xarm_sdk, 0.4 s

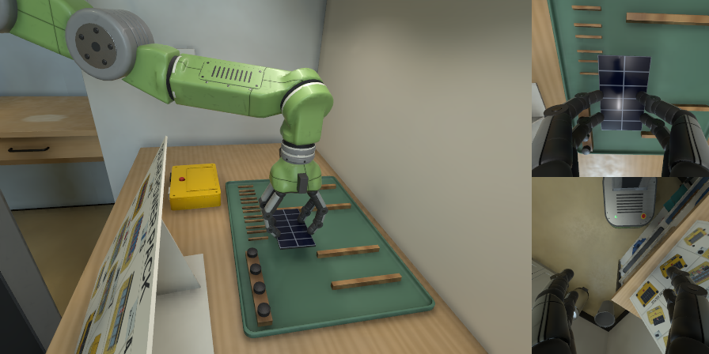R 378 -90 1058, 0 0 -100, 0 100 0, 126, tips 18 -74 147, 18 74 147, -18 74 147, -18 -74 147. L 499 476 873, 1 0 -100, 64 77 0, 45, tips 18 29 146, 18 -32 146, -18 -32 146, -18 38 147. Base. Camera 736 78 1237, -53 69 -49, 78 63 5
right.set_servo_cartesian([377.7, -90.5, 1057.6, -180.0, -0.1, 180.0])
right.set_gripper_position(850)
right.move_thumb(18.4, -73.8, 146.7)
right.move_index(18.4, 73.6, 146.7)
right.move_middle(-18.4, 73.6, 146.7)
right.move_ring(-18.4, -73.6, 146.7)
left.set_servo_cartesian([499.2, 475.7, 873.4, 179.8, 0.5, 140.0])
left.set_gripper_position(303)
left.move_thumb(18.4, 29.0, 145.6)
left.move_index(18.4, -32.0, 146.1)
left.move_middle(-18.4, -32.1, 146.1)
left.move_ring(-18.4, 38.3, 146.9)
base.move(0.0, 0.0, 0.0)

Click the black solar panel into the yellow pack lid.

right.set_servo_cartesian([377.5, -90.2, 1057.8, -179.9, -0.1, 180.0])
left.set_servo_cartesian([411.5, 515.4, 878.9, 179.8, 0.1, 140.6])
left.set_gripper_position(203)
left.move_thumb(18.4, 29.0, 145.7)
left.move_index(18.4, -25.4, 145.0)
left.move_middle(-18.4, -25.5, 145.1)
left.move_ring(-18.4, 26.2, 145.0)
base.move(0.0, 0.1, 0.0)
